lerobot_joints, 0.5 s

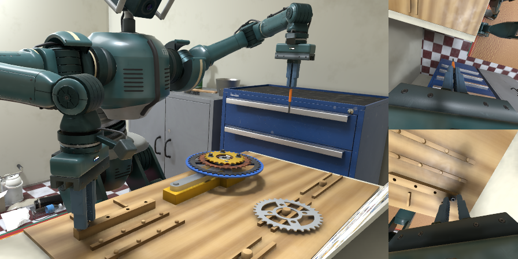R joints 103 76 -108 109 -89 83 0, 405 -384 41, 0 0 -100, 54 -84 0, 19. L joints 144 62 -126 102 115 -98 125, 408 346 233, 0 0 -100, -100 -3 0, 4. Torso joints 323. Base. Camera 875 -647 321, -64 73 -23, 75 67 4
{"right_j1.pos": 102.9, "right_j2.pos": 76.3, "right_j3.pos": -108.3, "right_j4.pos": 109.0, "right_j5.pos": -89.1, "right_j6.pos": 83.4, "right_j7.pos": -0.4, "right_grip.pos": 17, "left_j1.pos": 144.1, "left_j2.pos": 62.2, "left_j3.pos": -126.4, "left_j4.pos": 102.0, "left_j5.pos": 115.1, "left_j6.pos": -98.4, "left_j7.pos": 125.3, "left_grip.pos": 4, "t1.pos": 322.6, "forward.pos": 0.0, "left.pos": 0.0, "turn_left.pos": 0.0}

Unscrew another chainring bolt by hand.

{"right_j1.pos": 107.6, "right_j2.pos": 74.7, "right_j3.pos": -103.1, "right_j4.pos": 110.5, "right_j5.pos": -84.5, "right_j6.pos": 91.9, "right_j7.pos": 19.0, "right_grip.pos": 17, "left_j1.pos": 144.0, "left_j2.pos": 62.2, "left_j3.pos": -126.4, "left_j4.pos": 101.9, "left_j5.pos": 115.1, "left_j6.pos": -98.4, "left_j7.pos": 125.3, "left_grip.pos": 0, "t1.pos": 322.6, "forward.pos": -0.1, "left.pos": -0.1, "turn_left.pos": 0.0}
